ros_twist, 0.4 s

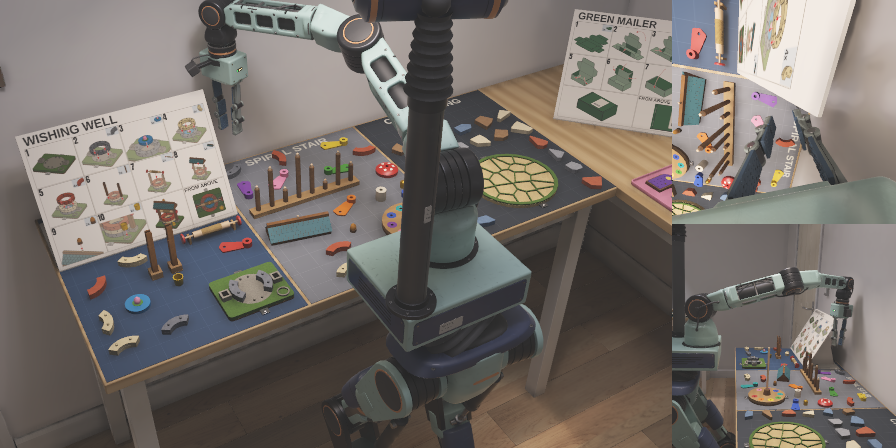R 659 170 968, -2 0 -100, 90 43 -2, 33. Base. Camera -903 734 1957, 69 -38 -62, -48 -88 0

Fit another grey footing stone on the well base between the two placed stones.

twist: {linear: {x: 0.045, y: -0.015, z: -0.188}, angular: {x: 0.00, y: 0.00, z: 0.17}}
gripper: {position: 0.033}
cmd_vel: {linear: {x: 0.000, y: 0.000}, angular: {z: 0.000}}
